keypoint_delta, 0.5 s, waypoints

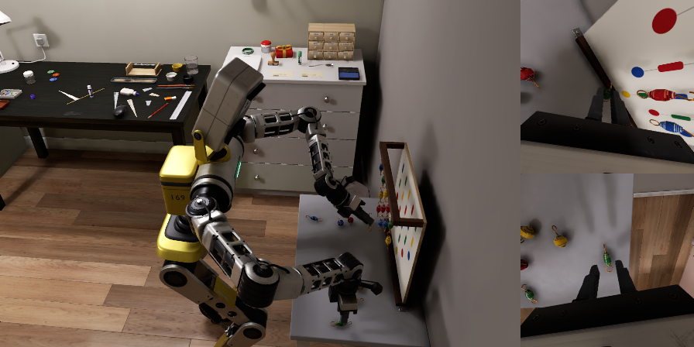R 212 1149 815, 0 100 0, 6 0 -100, 30. L 349 1105 1166, 74 66 -15, 37 -59 -72, 14. Base. Camera 1205, -2 61 80, 100 3 0

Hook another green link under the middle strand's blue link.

L485495461500499503517481508 B500500500
